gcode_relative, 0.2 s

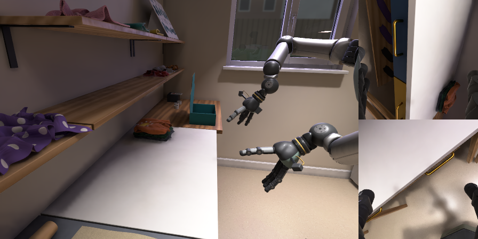R 559 -223 924, 60 2 -80, -44 -82 -35, 119, tips 0 -69 145, 23 103 129, 0 68 147, -23 103 129. L 501 147 874, 78 2 -63, 63 1 78, 126, tips 0 76 145, 23 -74 147, 0 -74 147, -23 -74 147. Base. Camera 650 832 1268, 18 -93 -32, -98 -19 2

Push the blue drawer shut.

T1 G91 G1 X-7.1 Y-1.6 Z2.5 A-0.5 B0.8 C0.0 S126.1
T1 M100 (thumb) 0.0 -2.6 0.0
T1 M100 (middle) 0.0 3.0 0.0
T2 G91 G1 X-0.8 Y0.8 Z3.1 A0.0 B0.6 C0.1 S126.1
